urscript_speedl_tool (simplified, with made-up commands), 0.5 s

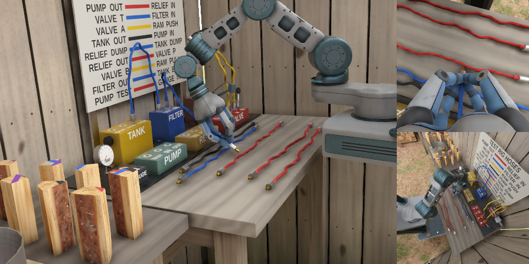R 65 392 1360, 45 89 -9, -75 33 -57, 4, tips 0 -9 155, 9 0 156, 0 15 157, -17 0 157. Base. Camera 445, -2 26 97, 100 7 0

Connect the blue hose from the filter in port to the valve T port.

speedl(in_tool([-0.085, -0.132, -0.105, -0.37, -0.25, 0.30]), a=5)
rq_move(255)
set_thumb([0.000, -0.002, 0.000])
set_index([0.002, 0.000, 0.002])
set_middle([0.000, 0.003, 0.002])
set_ring([-0.004, 0.000, 0.002])
set_base([0.000, 0.000, 0.000])
